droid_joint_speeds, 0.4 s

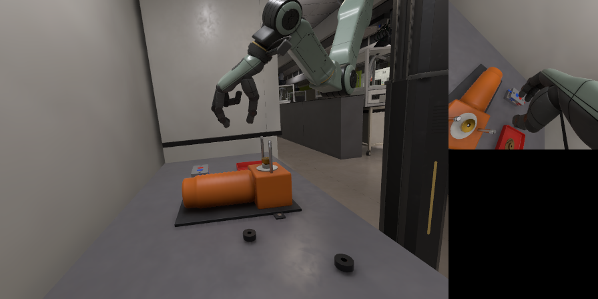R joints -56 26 95 -39 -101 26, 505 397 233, 5 -32 -95, 99 16 -1, 46, tips 20 24 149, 31 89 150, 8 89 150, -14 48 80. Torso joints 771. Camera 391 964 260, 27 -94 -19, -96 -26 -10

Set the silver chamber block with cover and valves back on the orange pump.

[0.42, -0.04, -0.26, 0.30, 0.60, -0.28, 0.40, 0.000, -0.015, 0.000, 0.000, 0.018, 0.000, 0.000, 0.018, 0.000, 0.000, 0.000, 0.000, 0.000]
